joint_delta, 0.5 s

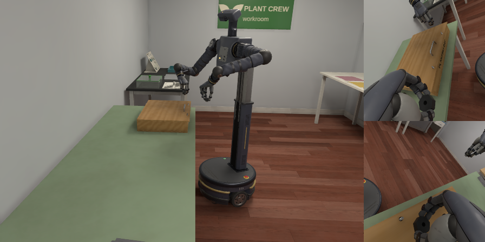R joints 21 36 -32 111 74 -85 -54, 396 -123 1003, 0 0 -100, -14 99 0, 26, tips 15 25 124, 23 65 124, 6 68 125, -10 43 55, -22 42 51. L joints 93 82 -110 98 126 -58 -75, 439 383 1083, 0 0 -100, -27 96 0, 25, tips 15 -25 124, 23 -65 125, 5 -66 125, -10 -43 56, -22 -42 51. Torso joints 872. Base. Camera 1305 2096 1588, -35 -88 -33, -93 37 2

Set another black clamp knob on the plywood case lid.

R571471436430561409332485t501519495i499493498m500489495r500499500l500500500 L500500500500500500500485t501480494i499509497m500512495r500500500l501501501 B500500500
